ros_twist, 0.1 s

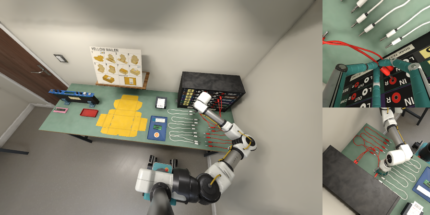R 639 -281 953, 26 -19 -95, 87 47 15, 0, tips 0 -2 199, 10 6 199, -4 3 201. Base. Camera 76 2 1861, 50 8 -86, 16 -99 0

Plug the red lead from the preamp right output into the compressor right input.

twist: {linear: {x: -0.023, y: -0.004, z: 0.001}, angular: {x: -0.02, y: -0.13, z: -0.04}}
gripper: {position: 0.021}
thumb: {thumb_x: 0.000, thumb_y: 0.000, thumb_z: 0.000}
index: {index_x: 0.000, index_y: 0.000, index_z: 0.000}
middle: {middle_x: 0.010, middle_y: -0.004, middle_z: -0.005}
cmd_vel: {linear: {x: 0.000, y: 0.000}, angular: {z: 0.00}}
